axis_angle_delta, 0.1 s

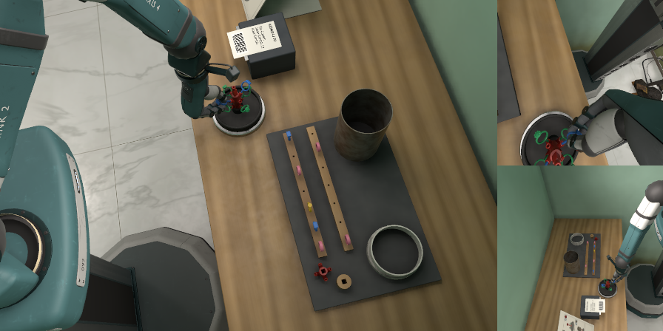R 393 305 93, 49 27 -83, -72 -43 -55, 0, tips 15 36 125, 24 51 125, 7 52 125. Base. Camera 418 -187 945, 1 36 -93, 97 -22 -8

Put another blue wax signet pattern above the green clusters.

position: 0.2 -0.1 -0.1; rotation: -0.02 0.00 1.00 0.8; gripper: 0.0; thumb: 0.0 0.0 0.0; index: 0.0 0.0 0.0; middle: 0.0 0.0 0.0
base: 0.0 0.0 0.0
